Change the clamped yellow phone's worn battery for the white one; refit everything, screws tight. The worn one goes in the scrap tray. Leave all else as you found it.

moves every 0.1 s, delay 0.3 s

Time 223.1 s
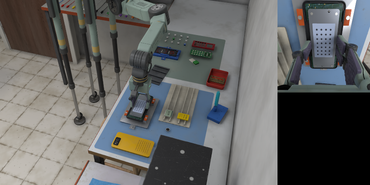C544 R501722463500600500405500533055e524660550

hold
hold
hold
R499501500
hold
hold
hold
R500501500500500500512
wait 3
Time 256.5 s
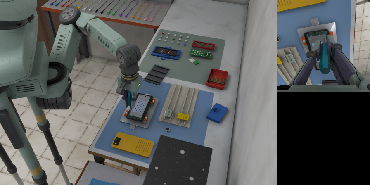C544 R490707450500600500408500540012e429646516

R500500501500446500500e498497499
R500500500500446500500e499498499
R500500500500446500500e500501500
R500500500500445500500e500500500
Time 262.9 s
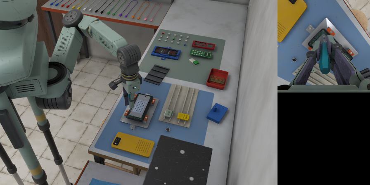C544 R490707450500600500439500580012e430648517

R501500500500447500500e499496499
R500500500500446500500e500502501
R500500501500445500500e499501500
R500501501500445500500e500503501
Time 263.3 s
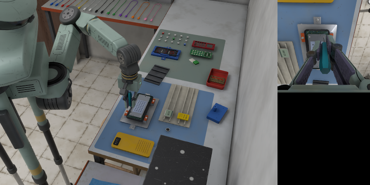C544 R490707450499600500401500514012e429646516

R500501500500446500500e501503501
R500500500500447500500e499499500
R500500500500445500500e499497499
R500500501500446500500e498497499
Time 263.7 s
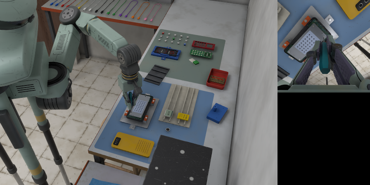C544 R490707450500600500416500446012e429646516

R500501500500445500500e501502500
R499500500500446500500e499500500
R499500500500446500500e499497499
R499500501500446500500e499500500
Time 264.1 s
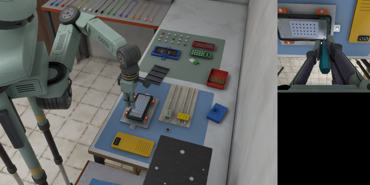C544 R490707450500600500479500402012e428646516

R500501500500450500500e501502500
R500502500500467500500e503506501
R500502499e505510503
R500502501500498500500e502509503
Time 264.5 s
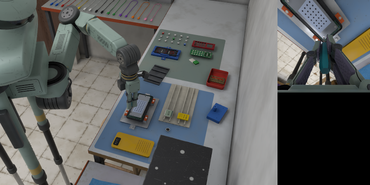C544 R490707450500600500554500416012e428646516

R500501502
R500501500
R501501498
R501501500
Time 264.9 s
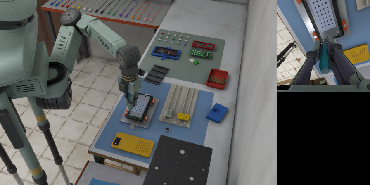C544 R490708450500600500576500435012e429649517

R501500502
R501500500
R501500498
hold
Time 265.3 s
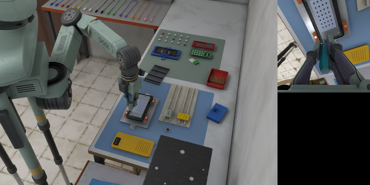C544 R490708450500600500576500435012e429649517

R500501500
hold
hold
hold
